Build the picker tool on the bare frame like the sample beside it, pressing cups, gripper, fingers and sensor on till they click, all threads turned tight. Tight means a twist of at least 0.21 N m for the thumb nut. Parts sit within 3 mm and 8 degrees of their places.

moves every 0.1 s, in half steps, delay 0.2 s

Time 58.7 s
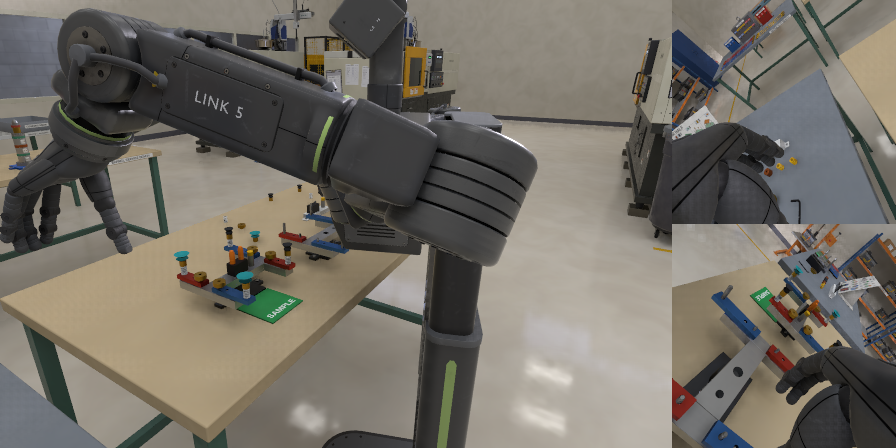C521 R495590557494600503447499415051t513507605i520572606m505567605r492534556l482532550e579540563 L434543350500600500598500480080t513510603i518411604m503411605r489410602l476412586e525524329

Rt500489498m501485469
hold
hold
Rm500500498
hold
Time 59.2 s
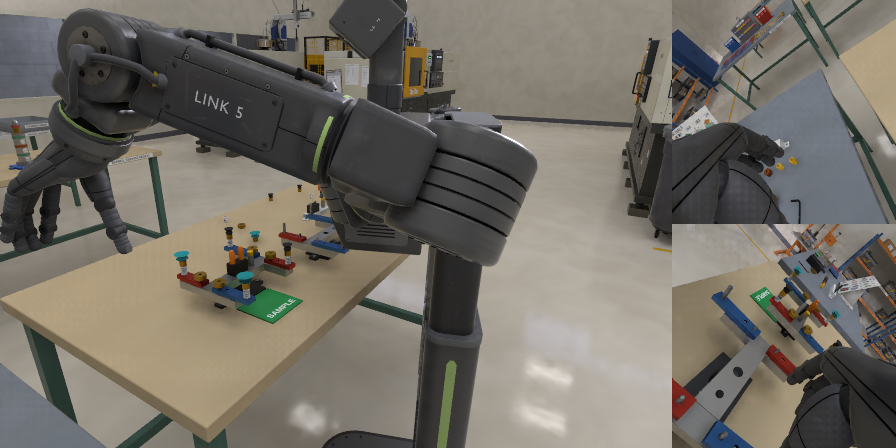C521 R495590557493600503447499415060t513490603i513588604m505536564r492534556l482532550e579540563 L434543350500600500598500480080t513510603i518411604m503411605r489410602l476412586e525524329

hold
R470510511500502498500t500507501i499493501
R441520520500504498500t500513501i499487501
R407532531498508498500t500515501i500486501
R387538536498510498500t500507501i500494501m500500499r500500499
R375542540498512498500t500501500i500498500r499500500
R371544540500514498500t500502500i500499500
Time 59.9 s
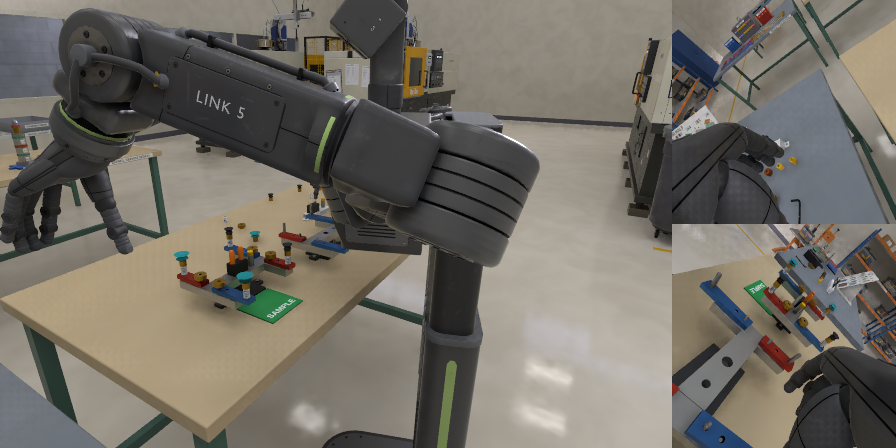C521 R490592559494600502446499416046t513499604i512578605m505536563r492534556l482532550e572540568 L434543350500600500598500480080t513510603i518411604m503411605r489410602l476412586e525524329

R371544540500514498500t500512500i500489500m500500499r500500499l500501499
R373544538500514498500t500501500i500499500m500500501r501500500l500500501
R373544540500512500500t500501500i500498500m500500501l500500501
R371544540500512500500t500497500i500504500r500500501
R371544540500512500500
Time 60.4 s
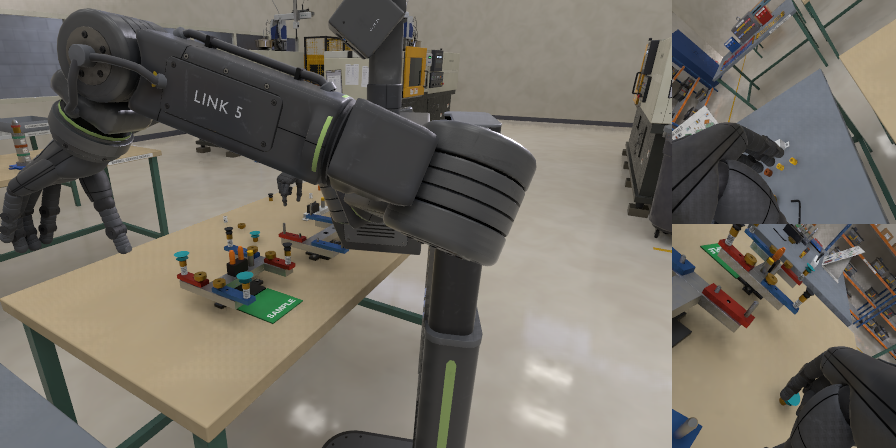C521 R461602568498600501438499421030t513510605i513568606m505536562r492534555l482533549e546542580 L434543350500600500598500480080t513510603i518411604m503411605r489410602l476412586e525524329

R371544540500514498500
R373542540502514498500
R377542538502512500500e367528474
R395534531502510500500
R417528525502508500500
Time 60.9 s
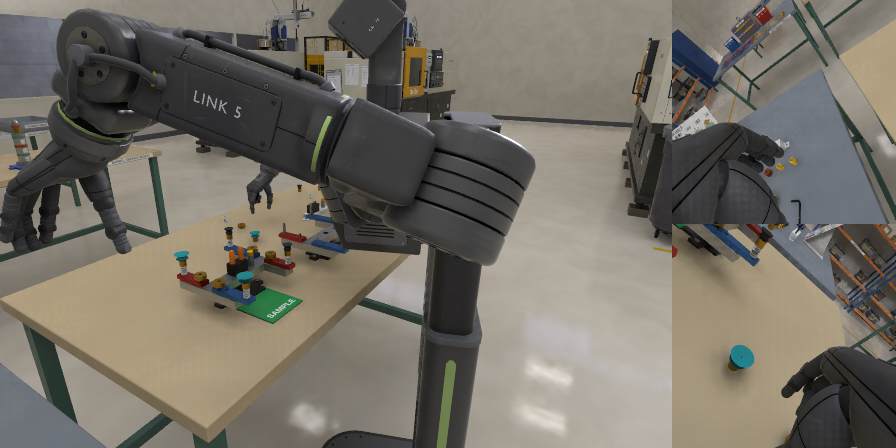C521 R435611576500600499432499427035t513507605i512572606m505536563r492534556l482533550e518548581 L434543350500600500598500480080t513510603i518411604m503411605r489410602l476412586e525524329

R450516516
R476506509502504502500
hold
hold
hold
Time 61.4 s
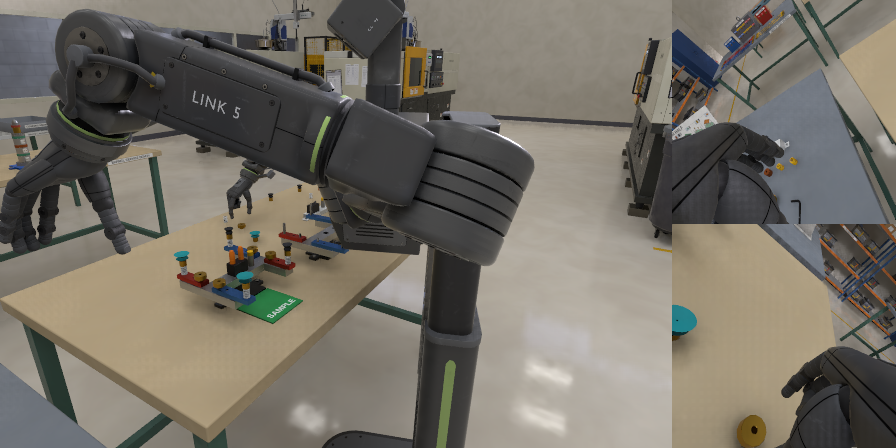C521 R418617581500600500428500431035t513507605i512572606m505536563r492534556l482533550e500552576 L434543350500600500598500480080t513510603i518411604m503411605r489410602l476412586e525524329

hold
R502516498t500503500i500497500
R504532498
R504544498
R504546498t500503500i500497500
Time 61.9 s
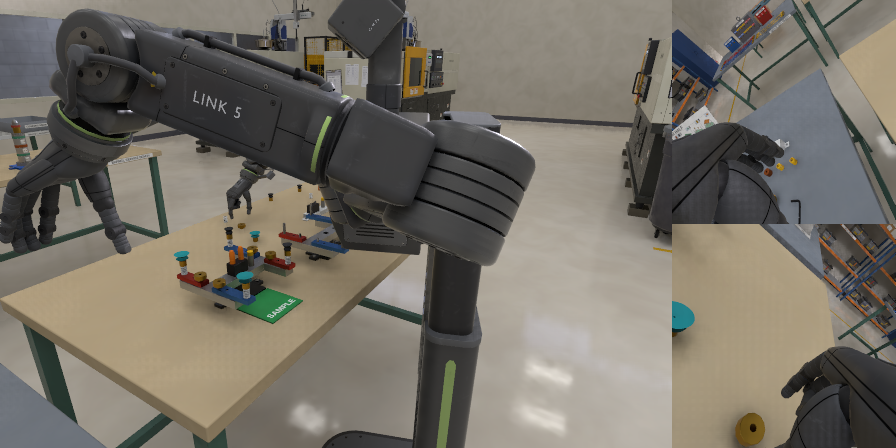C521 R418617582500600500428500431034t513507605i513572606m505536563r492534556l482533550e500552576 L434543350500600500598500480080t513510603i518411604m503411605r489410602l476412586e525524329

R502538500i500496500
R502528500t500503500
R502516500t500504500i500494500
Ri500494500
Rt499504499i500493499
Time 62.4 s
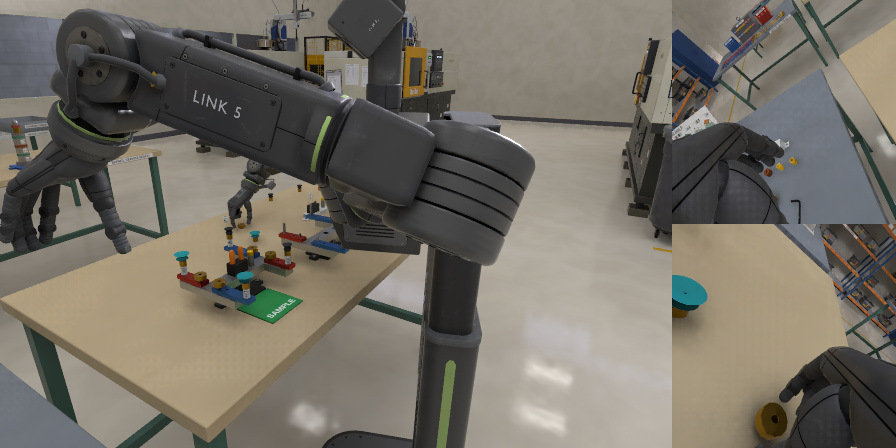C521 R418626581500600500428500431027t513511605i513566606m505536563r492534556l482533550e498557574 L434543350500600500598500480080t513510603i518411604m503411605r489410602l476412586e525524329

Rt499505499i500493499
Rt500505500i500494500
Rt500504500
Rt500504500i500495500
Rm500500499r500500499
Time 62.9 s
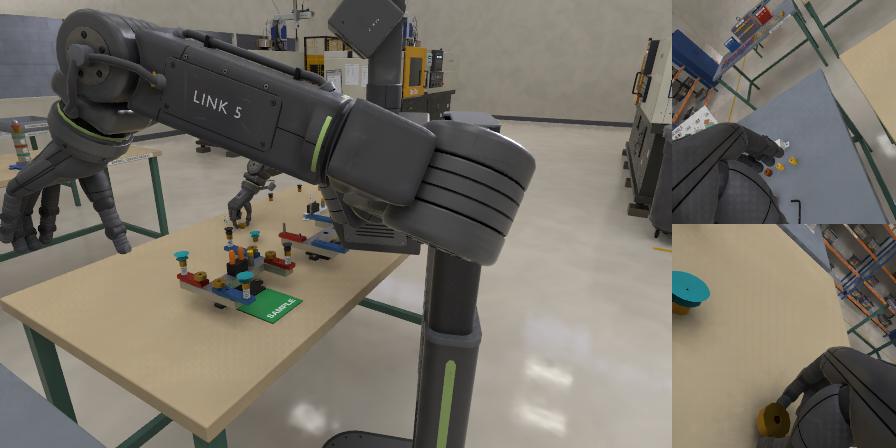C521 R419627581500600500428500431016t513518605i513557606m505536563r492534556l482533550e498557574 L434543350500600500598500480080t513510603i518411604m503411605r489410602l476412586e525524329

Rt501510498i502489497m500500498r500500498l500500498
Rt502517495i503483494m500500497r500500497l501500498
Rt502518495m500500497
Rt501520494i502482493m500500497r500500498l501501498
R502496498t501519495m500500497r500500498l501500498
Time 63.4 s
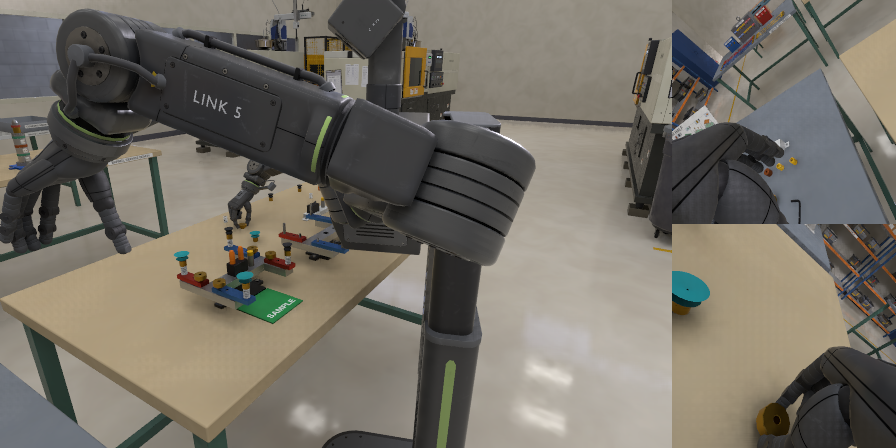C521 R419627581500600500428500431013t513520604i513554605m505537560r492534554l482533549e498557574 L434543350500600500598500480080t513510603i518411604m503411605r489410602l476412586e525524329

Rr500500498l500500498
Ri503482494m500500497r500500498l500500498
hold
Rm500500498r500500498l500500498
Rm500500498r500500498
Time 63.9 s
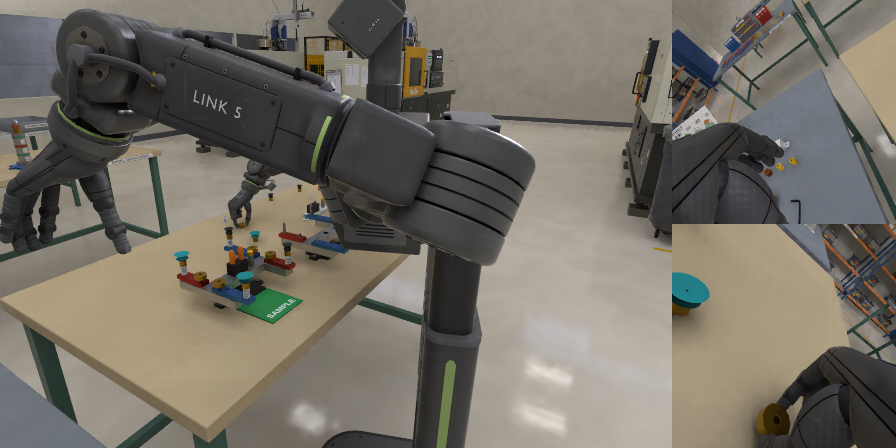C521 R419627581500600500428500431013t513520604i513554605m505537556r492534551l482533546e498557574 L434543350500600500598500480080t513510603i518411604m503411605r489410602l476412586e525524329

hold
R504482500
R504452500m500501499r500501499l500501499
R504414500e517456517
R502386500
R502368500
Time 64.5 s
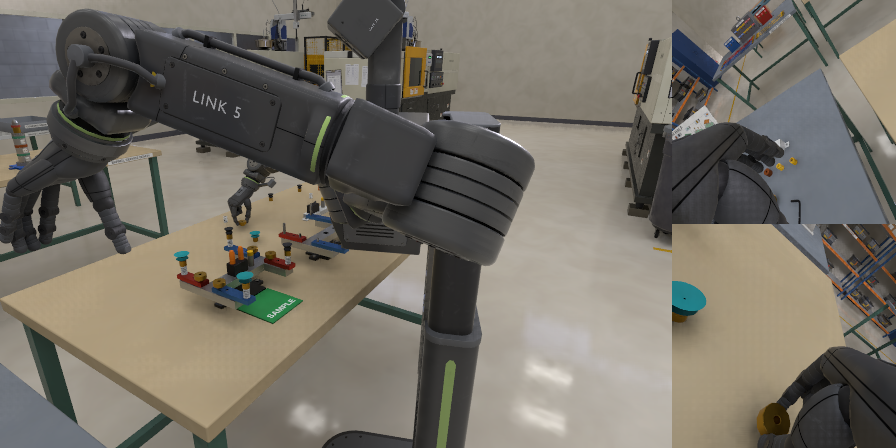C521 R419624581500600500428500431013t513520604i513554605m505537553r492534548l482533544e499556575 L434543350500600500598500480080t513510603i518411604m503411605r489410602l476412586e525524329

R502360500r499501499l500501499
R504372498
R504392498
R502426500
R502458500
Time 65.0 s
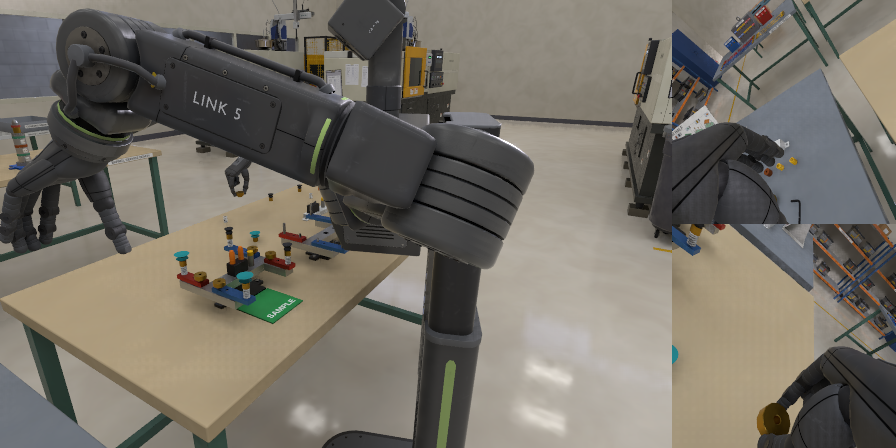C521 R419598581500600501428500431013t513520604i513554605m505538553r491535547l482535543e504545578 L434543350500600500598500480080t513510603i518411604m503411605r489410602l476412586e525524329

hold
hold
hold
hold
B499498500
B496493500
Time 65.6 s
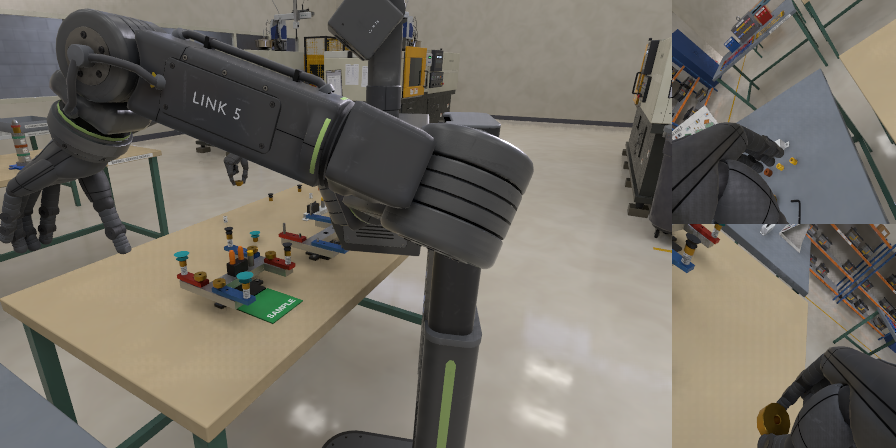C521 R419589581500600500428500431013t513520604i513554605m505538553r491535547l482535543e504543578 L434543350500600500598500480080t513510603i518411604m503411605r489410602l476412586e525524329

B491486500
B486478500
B481470500
B477462500
B474456501
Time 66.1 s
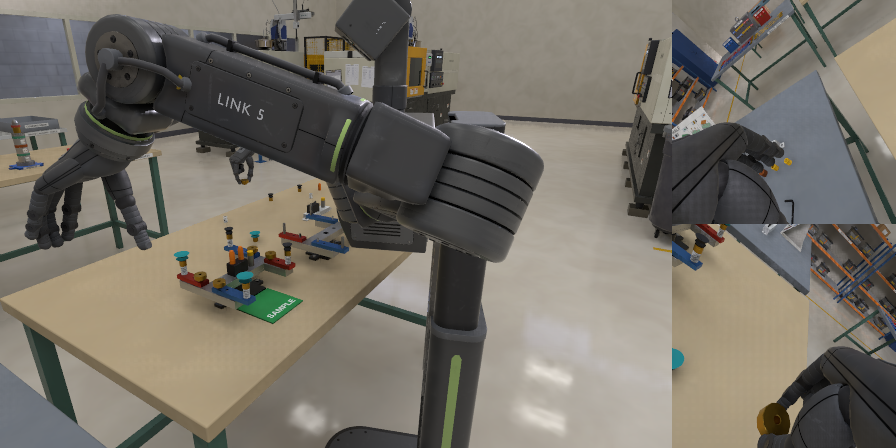C521 R423589585500600501428500431013t513520604i513554605m505538553r491535547l482535543e509543583 L437543354501600500598500480080t513510603i518411604m503411605r489410602l476412586e529524334

B471452501
B468448500
B465444500
B464440500
B463439501
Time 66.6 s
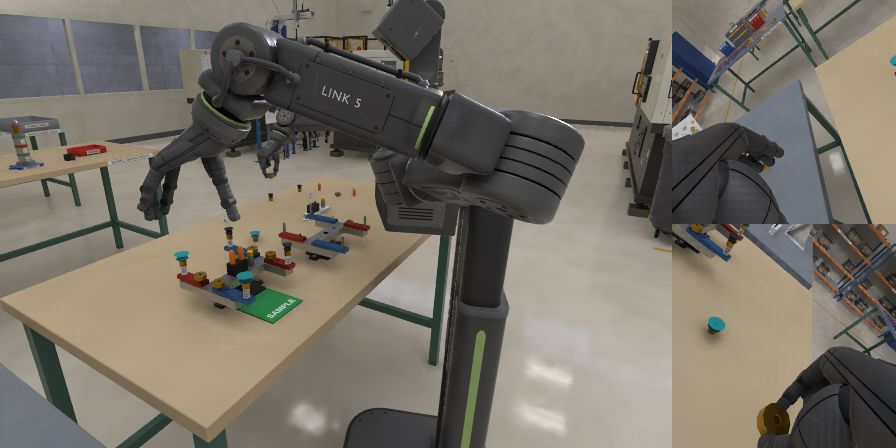C521 R441589605500600500428500431013t513520604i513554605m505538553r491535547l482535543e527543603 L456543374500600500598500480080t513510603i518411604m503411605r489410602l476412586e548524354

B462438500
B462439500
B464440500
B466443501
B467447501
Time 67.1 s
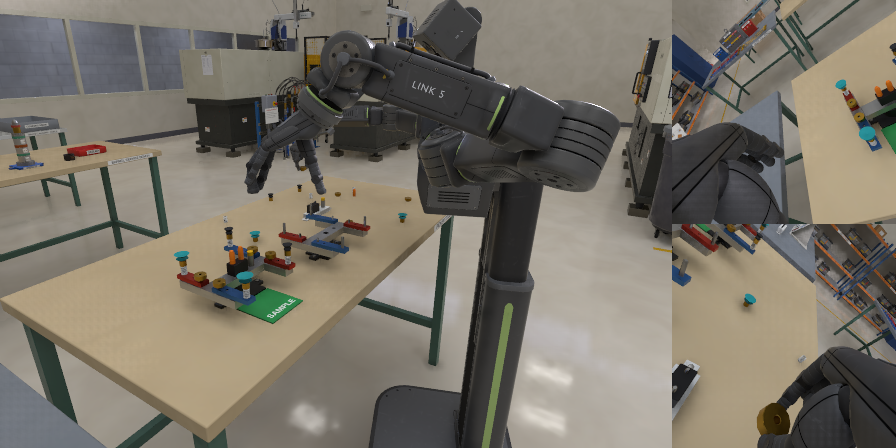C521 R470589636500600500428500431013t513520604i513554605m505538553r491535547l482535543e553543630 L485543405500600500598500480080t513510603i518411604m503411605r489410602l476412586e573524381

B469451500
B473456500
B477462500
B481469500
B486476500
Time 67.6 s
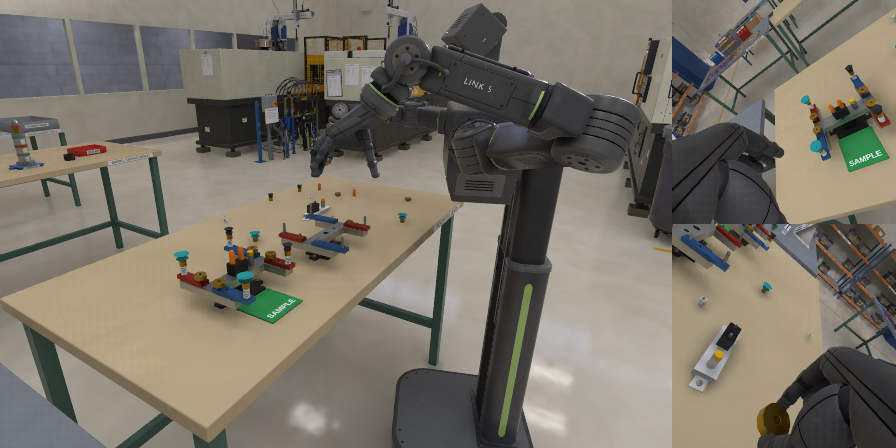C521 R490589659500600500428500431013t513520604i513554605m505538553r491535547l482535543e574543653 L506542428500600500598500480080t513510603i518411604m503411605r489410602l476412586e595524405

B490484500
B495492500
hold
R500498496
hold
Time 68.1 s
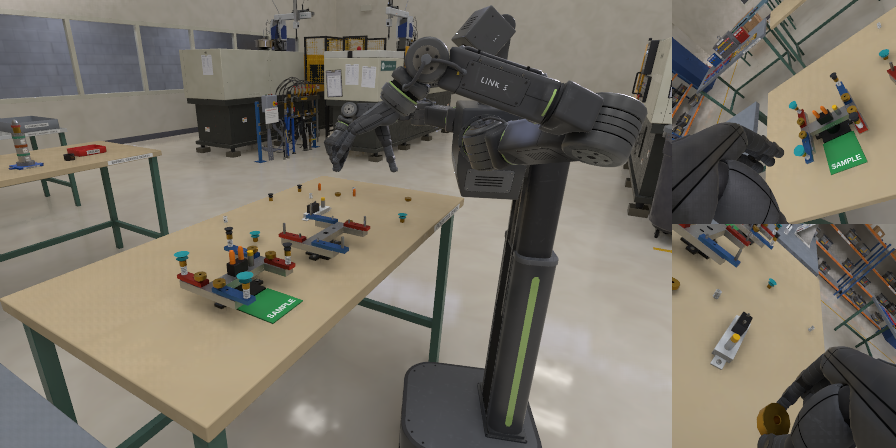C521 R498589667500600500428500431013t513520604i513554605m505538553r491535547l482535543e583543663 L514542436500600500598500480080t513510603i518411604m503411605r489410602l476412586e604524414

hold
hold
hold
hold
hold
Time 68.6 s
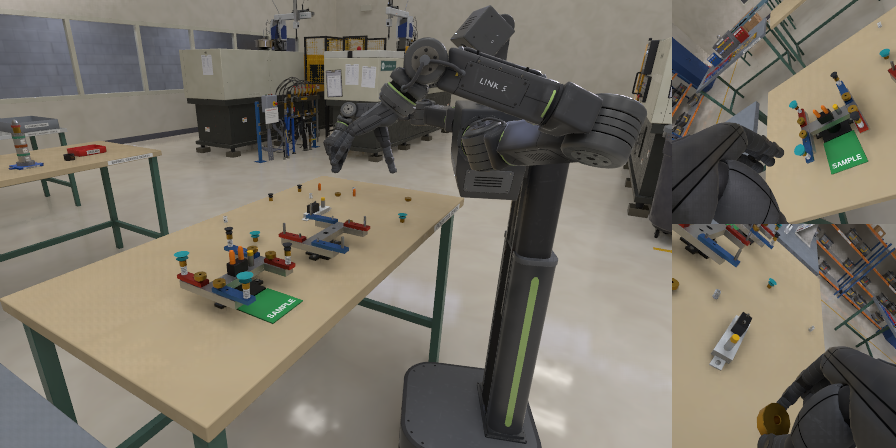C521 R498589666500600500428500431013t513520604i513554605m505538553r491535547l482535543e583543663 L513543435500600500598500480080t513510603i518411604m503411605r489410602l476412586e604524414

hold
hold
hold
R497500468500498500500
R492502434500494500500
R485504398500492500500
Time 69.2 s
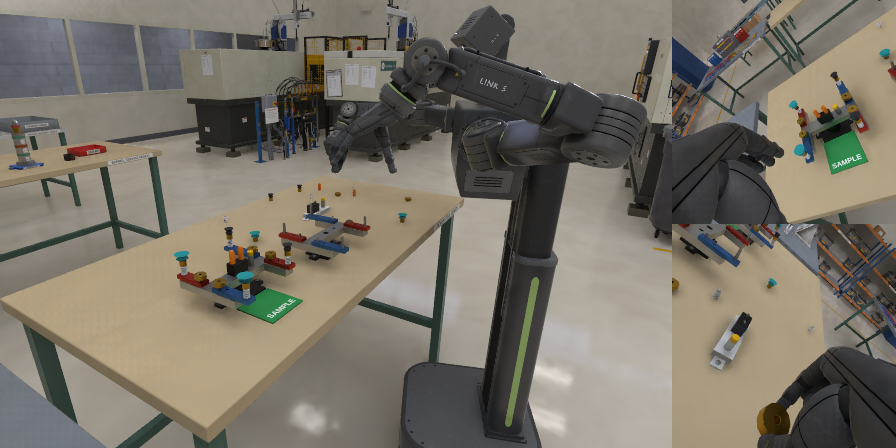C521 R497589666500600500428500431013t513520604i513554605m505538553r491535547l482535543e583543663 L513543435500600500598500480080t513510603i518411604m503411605r489410602l476412586e604524414

R482504378500490500500
R482504367500488500500e480498495
R482504365500488500500e472496487
R482506363498488500500e463496483
R480506363498488500500e457496481
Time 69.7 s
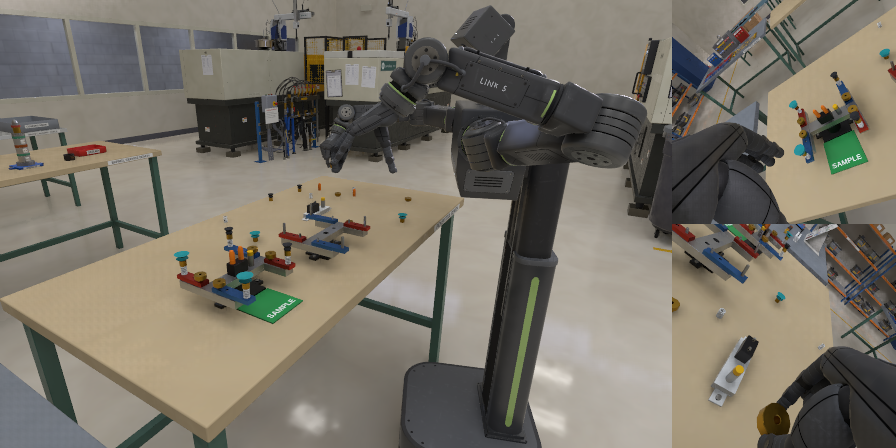C521 R494590647500600501432501427013t513520604i513554605m505538553r491535547l482535543e582543663 L513543435500600500598500480080t513510603i518411604m503411605r489410602l476412586e604524414

R480506363498488500500e447494476
R480504363498488502500e441496472
R482506363500488502500e441494468
R482504363500488502500e433496460
R482504365498488500500e433496456
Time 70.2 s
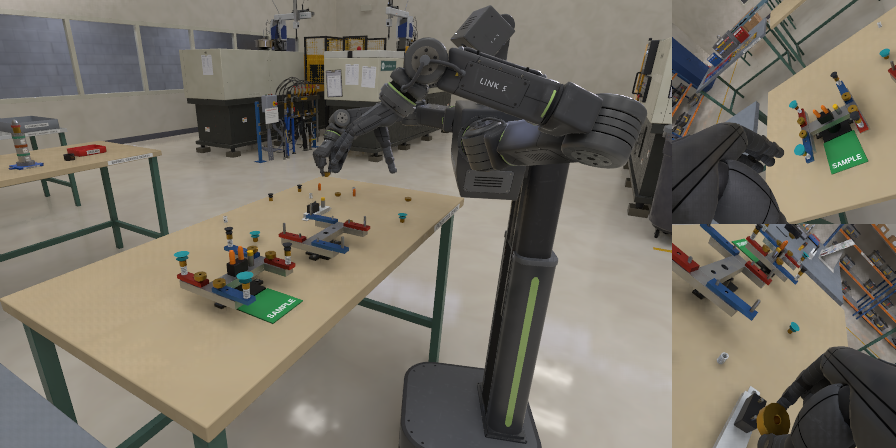C521 R489592618500600501438501421013t513520604i513554605m505538553r491535547l482535543e572542659 L513543435500600500598500480080t513510603i518411604m503411605r489410602l476412586e604524414

R480504365498488500500e428498448
R480504365498490500500e428496442
R480506365500490500500e424496432
R482506365500488502500e426500426
R482506365500488502500e430502422
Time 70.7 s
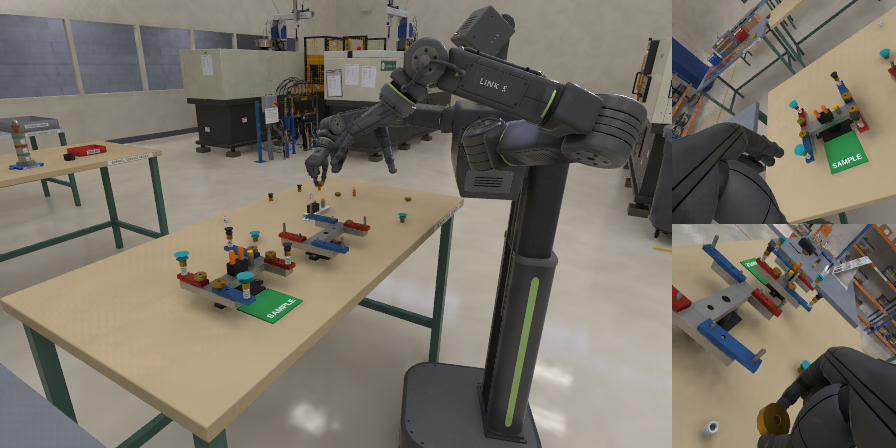C521 R485593590500600500445500416013t513520604i513554605m505538553r491535547l482535543e558541649 L513543435500600500598500480080t513510603i518411604m503411605r489410602l476412586e604524414

R482506365498488502500e431502414 Le498500500
R482504365498488500500e433502404
R480506367498490500500e439508400
R480504367500490502500e445506394
R480504367500490502500e450510387
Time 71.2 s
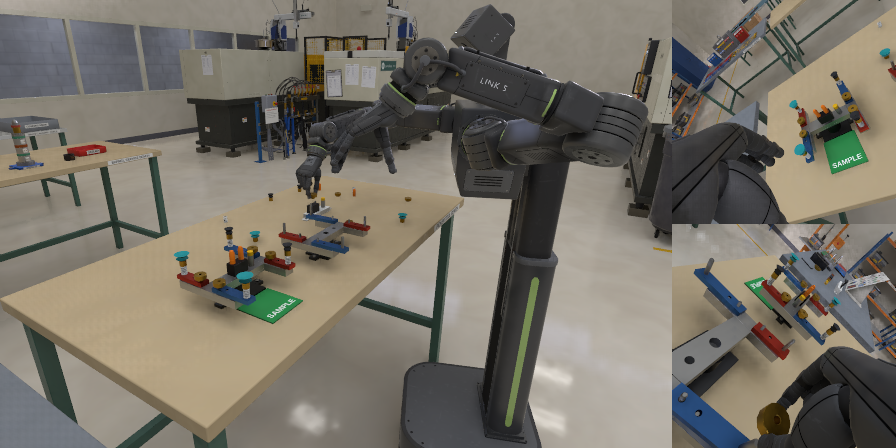C521 R480595561500600500453500412013t513520604i513554605m505538553r491535547l482535543e543540632 L513543435500600500598500480080t513510603i518411604m503411605r489410602l476412586e604524414

R482506365500488502500e456514379
R482510367498488502500e462520371
R482516373498488502500
R487530404
R492542442e494548432
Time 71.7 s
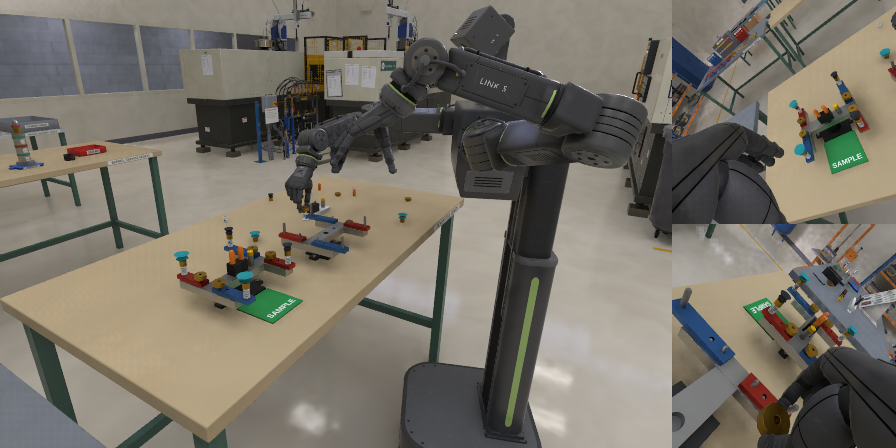C521 R475596532500600501460501408013t513520604i513554605m505538553r491535547l482535542e532543608 L513543435500600500598500480080t513510603i518411604m503411605r489410602l476412586e604524414

R497536478e499538468
Re500528486
hold
hold
hold
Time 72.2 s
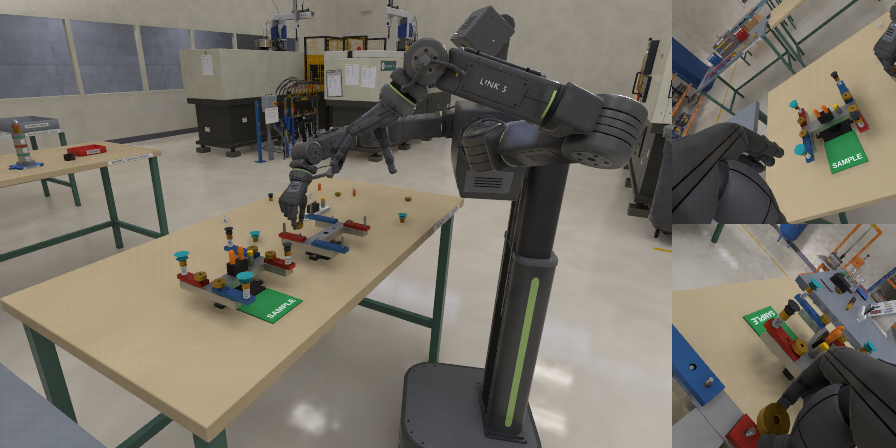C521 R473603519500600500463500407013t513520604i513554605m505538553r491535547l482535542e531550595 L513543435500600500598500480080t513510603i518411604m503411605r489410602l476412586e604524414

hold
hold
hold
R504498504
hold
R504498504
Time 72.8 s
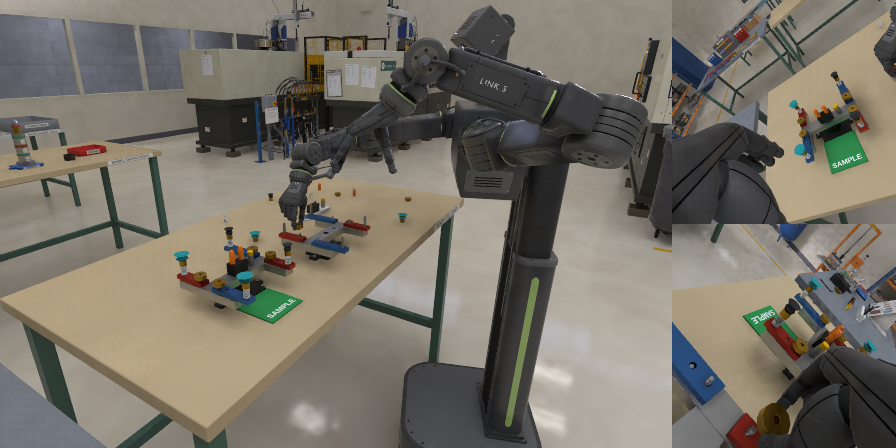C521 R473603519499600500463500407013t513520604i513554605m505538553r491535547l482535542e531550595 L513543435500600500598500480080t513510603i518411604m503411605r489410602l476412586e604524414

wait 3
R504500502
R506504502500500498500
R506508502
R508510504
R506512504498500498500
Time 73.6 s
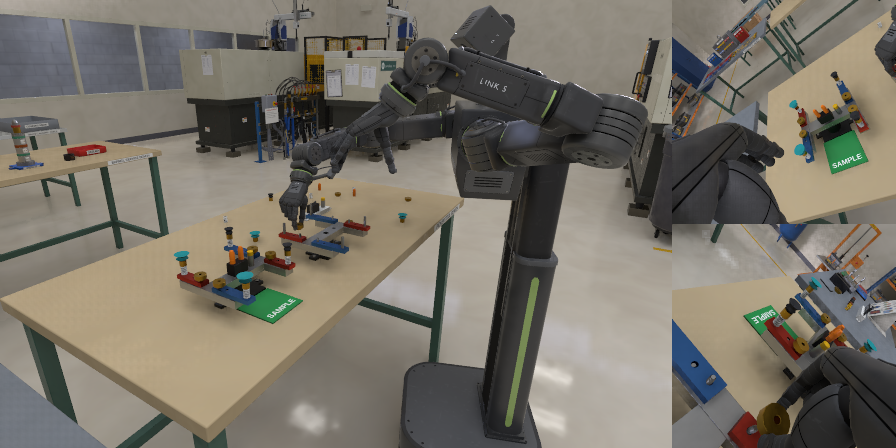C521 R473603519500600500463500407013t513520604i513554605m505538553r491535547l482535542e531550595 L513543435500600500598500480080t513510603i518411604m503411605r489410602l476412586e604524414

R506512504t500519495i503481493r500501500
R504512502
R502512502
R502514500
hold
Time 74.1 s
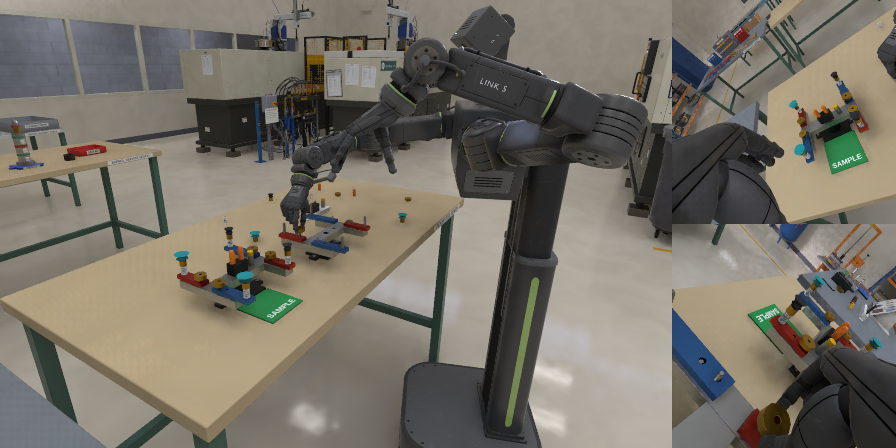C521 R474606520501600499463500407013t512520604i513554605m505538553r491536547l482535542e531552596 L513543435500600500598500480080t513510603i518411604m503411605r489410602l476412586e604524414

hold
R504500502
hold
hold
Rt502517495i503483494
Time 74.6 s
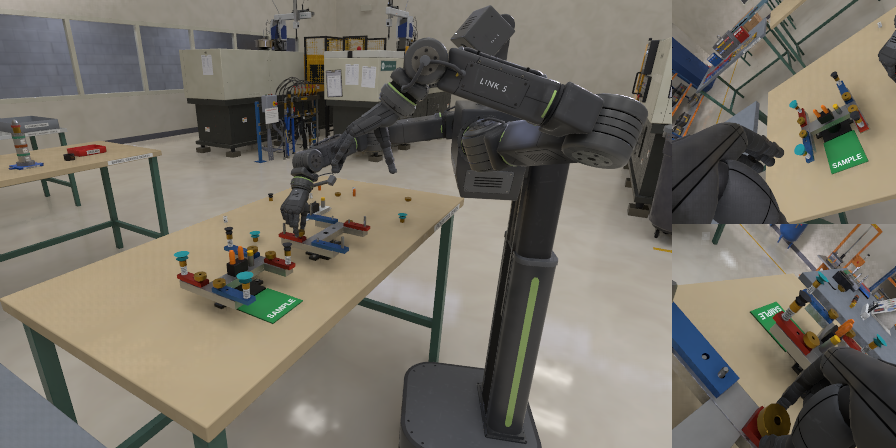C521 R474608520501600499463500407013t511520604i513554605m505538553r491536547l482535542e531554595 L513543435500600500598500480080t513510603i518411604m503411605r489410602l476412586e604524414

R502498504t501508498i501492498
R504498504500500502500t500499500i500501500e500508500
R504498506t500499500e502510504
Rt500498500i500501500e502510502
R508498506502500502500t500498500i500501500
R534500511t500496500i500502500
R557500516t500498500i500504499m500499504r500498502l500499503
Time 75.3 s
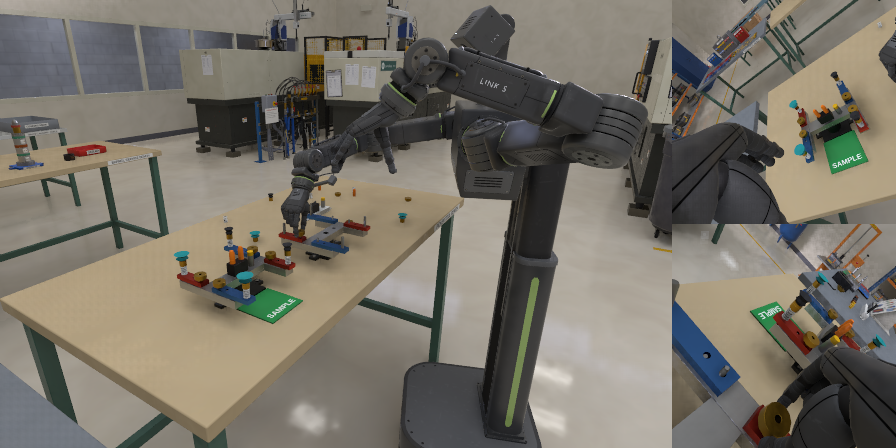C521 R474608520500600499463500407017t511518604i512558606m505538553r491536547l482535542e531555596 L513543435500600500598500480080t513510603i518411604m503411605r489410602l476412586e604524414

R533500525t501500500i501503499m500498506r500498505
R487498530i501500499m500499506r500498505l501498505
R447498532t501501500m500500505r500500502l500499502
R427500526i499497500r500500502l500500501
R428502496i497490499m500500502l500500501
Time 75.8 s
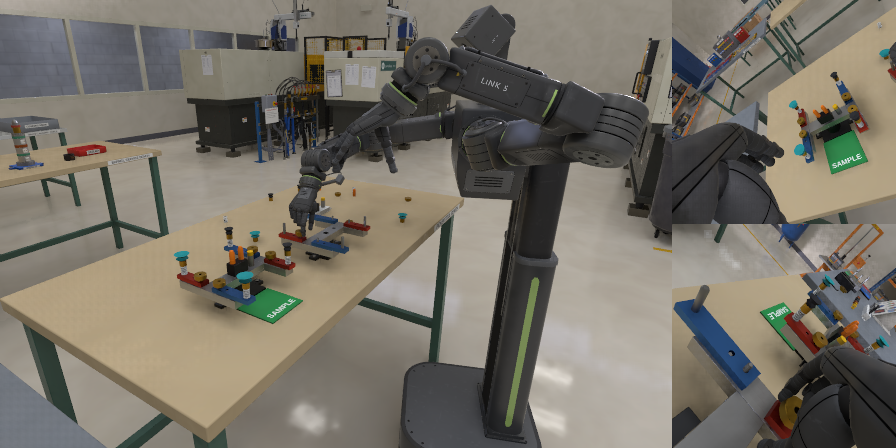C521 R478608523500600500464500407022t512517604i515567606m505536559r491534552l482533547e532554603 L514543435500600500598500480080t513510603i518411604m503411605r489410602l476412586e604524414

R451500460i499487499r500499502
R496498440i500496500m500500501r500500502
R540496445i500500501l501500501e497492482
R569498460l501500501e497486526
R577498478i500501500r500500501l500500501
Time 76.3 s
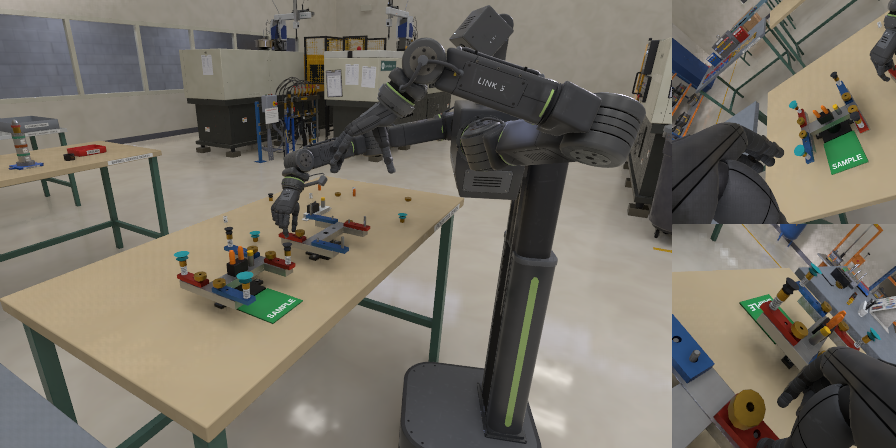C521 R467609520501600500463500407018t512517604i513560605m505536562r492533554l482533548e531556589 L513543435500600500598500480080t513510603i518411604m503411605r489410602l476412586e604524414

R574498510t510505501l500500502
R557496544t512511501l500500501
R510496560t504506500
R468498555t500501500
R437500542
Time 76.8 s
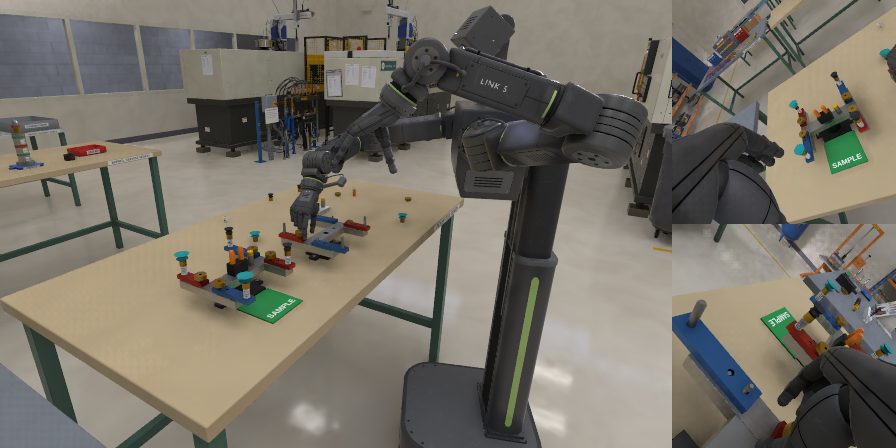C521 R481608519499600500463500407019t514518605i513561605m505536562r492534555l482533550e531553599 L514543435500600500598500480080t513510603i518411604m503411605r489410602l476412586e604524414

R427500528
R428500498i498491499
R451500460i498488499
R496498442i499497500e498492432
R538496447500500502500
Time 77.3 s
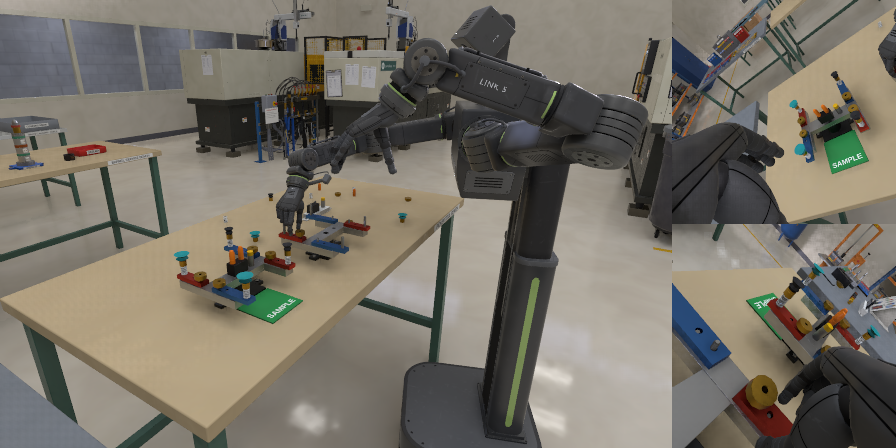C521 R469609524500600500464500407019t513518605i513562605m505536562r492534555l482533550e532556596 L513543435500600500598500480080t513510603i518411604m503411605r489410602l476412586e604524414

R569496460i500501500
R577498476
R574498510e504508562
R557498544t511511500
R510498560t504505499
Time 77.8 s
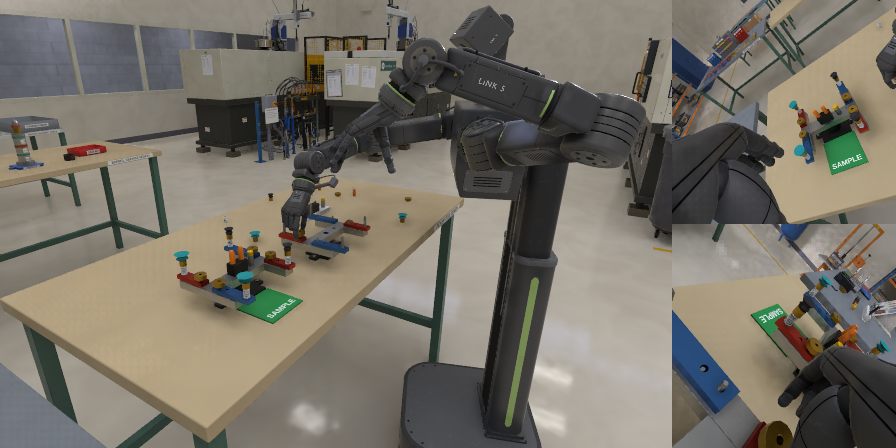C521 R475609516499600500463500407028t504508604i512561605m505536562r492534555l482533550e531554593 L513543435500600500598500480080t513510603i518411604m503411605r489410602l476412586e604524414

R468498555t500501499
R435498542
R425500530t499499500
R428500498i498491499
R451500460i500489499
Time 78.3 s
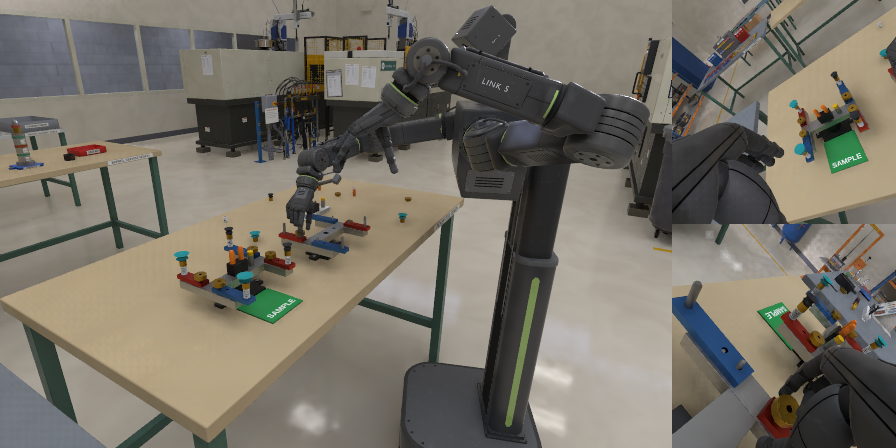C521 R475608524500600500464500407023t513518604i514571606m505536562r492534555l482533550e532557601 L514543434500600500598500481080t513510603i518411604m503411605r489410602l476412586e604524414

R498496440i500497500
R540496445i500500501e497494482
R569498460i500501500e499490528
R577498478e497488542
R574498510t509505501e502490564
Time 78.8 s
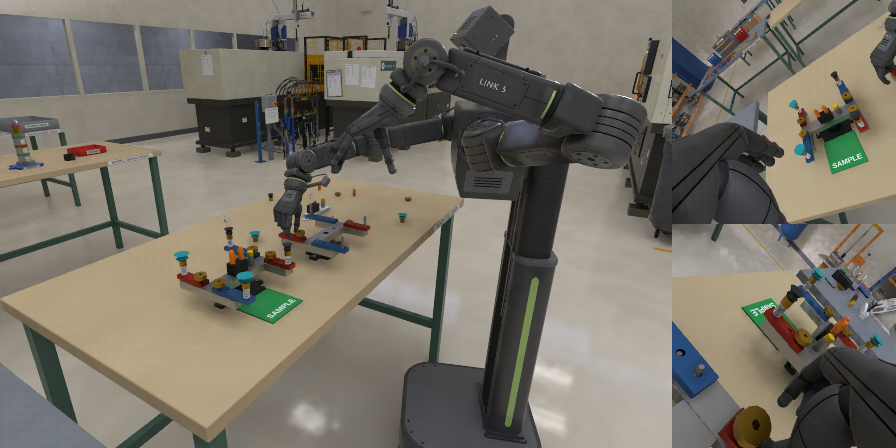C521 R470608517500600501463500407021t508515604i513561606m505536562r492534555l482533550e532557589 L513543435500600500598500480080t513510603i518411604m503411605r489410602l476412586e604524414

R557498544t512512501e506494578
R512498560t504506500e508500560
R468498555t500501500e505506520
R437500544e499508482
R425500528
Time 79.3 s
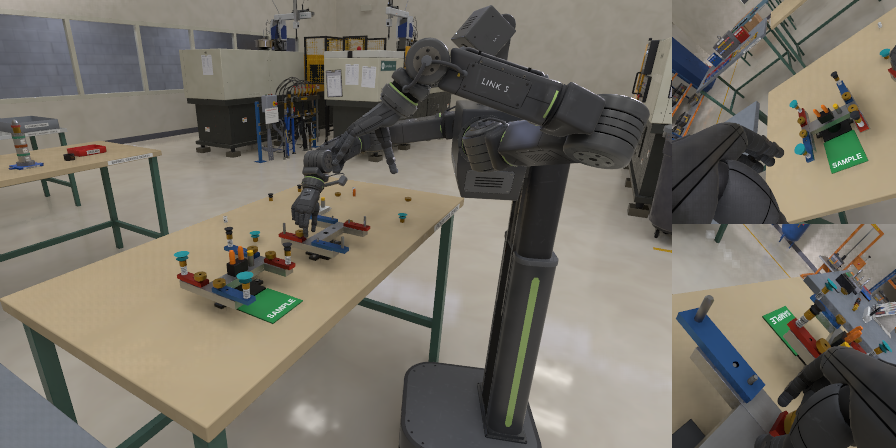C521 R480608522499600500464500407017t514519605i513561605m505536562r492534555l482533550e532555602 L514543435500600500598500480080t513510603i518411604m503411605r489410602l476412586e605524414

R426500498i498492500
R451500460i499488500
R498498442i500497500
R540496447
R569496460i500501500
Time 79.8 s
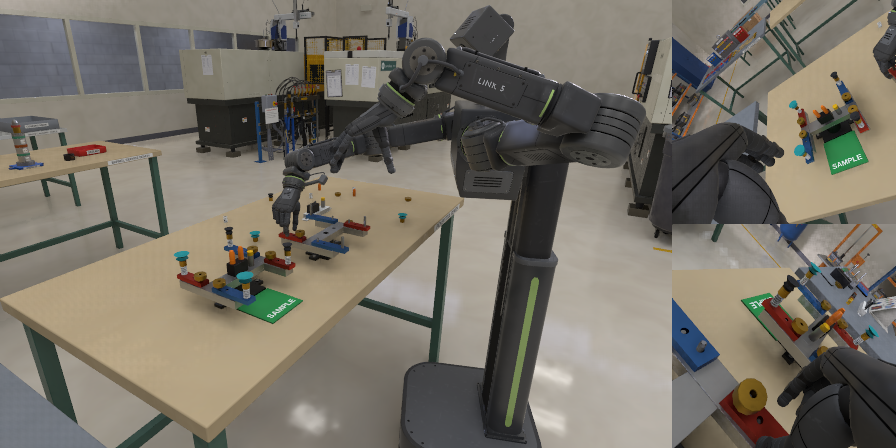C521 R467609522501600500464500407018t513518605i513560606m505536562r492534555l482533550e532557592 L513543435500600500598500480080t513510603i518411604m503411605r489410602l476412586e604524414

R577498476
R574498510e502488564
R557498544t512511500e504488576
R510498560t504505500
R468498555t500501500
